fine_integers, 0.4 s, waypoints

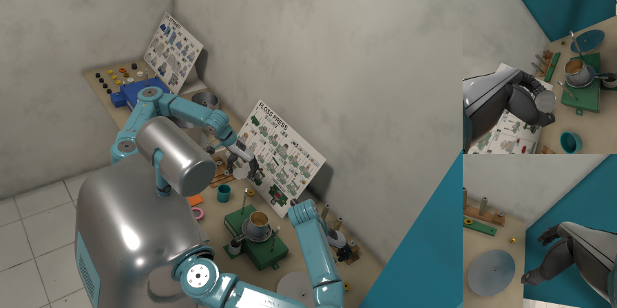R 463 -294 278, -1 -2 -100, 87 -50 0, 80, tips 15 -1 124, 24 94 125, 7 94 125. L 469 145 219, 1 -1 -100, -74 67 -1, 53, tips 15 -11 125, 24 -80 126, 6 -79 126. Base. Camera -200 -653 1264, 45 58 -68, 84 -53 10
46297,-29392,27802,27098,15688,-327,8025,1534,-110,12449,2415,9396,12528,655,9433,12514,46916,14473,21929,-12778,28679,-195,5321,1484,-1125,12468,2419,-7973,12562,606,-7919,12576,0,0,0

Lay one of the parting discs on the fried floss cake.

46290,-29402,27789,27105,15698,-317,8028,1550,-150,12443,2412,9414,12526,651,9437,12509,46194,4119,23311,-14158,28001,-261,3875,1493,-1637,12456,2401,-7760,12554,606,-7609,12564,0,0,0
